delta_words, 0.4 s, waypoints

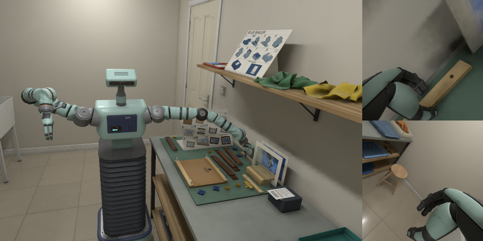R -607 481 1071, 0 100 0, 32 0 -95, 33, tips 13 17 105, 20 62 105, 6 62 105. L 524 778 1545, 0 100 0, -96 0 -30, 34, tips 13 -16 105, 20 -63 105, 5 -63 105. Base. Camera 1635, 2 33 95, 100 -5 0

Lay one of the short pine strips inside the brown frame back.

R left 1 tipaway 0 close 1t500500499m500500500 L down 6 tipaway 0 close 1t500498500i500501500m501501500 B500500499
